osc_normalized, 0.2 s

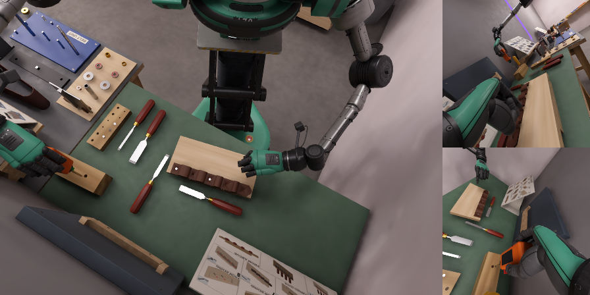R 486 -466 1086, -2 4 -100, 60 80 3, 42, tips 15 16 125, 21 69 125, 4 76 127, -13 71 122, -28 66 109. L 432 33 928, 3 -50 -86, -6 86 -50, 0, tips 21 -44 81, 18 -48 125, 6 -44 74, -10 -40 66, -22 -39 60. Base. Camera 663 -55 1732, -33 2 -94, -5 100 4

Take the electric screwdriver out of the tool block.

[0.000, 0.000, 0.000, 0.000, 0.000, 0.000, 0.43, 0.000, 0.000, 0.000, 0.000, 0.000, 0.000, 0.000, 0.000, 0.000, 0.000, 0.000, 0.000, 0.000, 0.000, 0.000, 0.000, 0.000, 0.000, 0.000, 0.000, 0.000, 1.00, 0.000, 0.000, 0.000, 0.000, 0.000, 0.000, 0.000, 0.000, 0.000, 0.000, 0.000, 0.000, 0.000, 0.000, 0.000, 0.000, 0.000, 0.000]
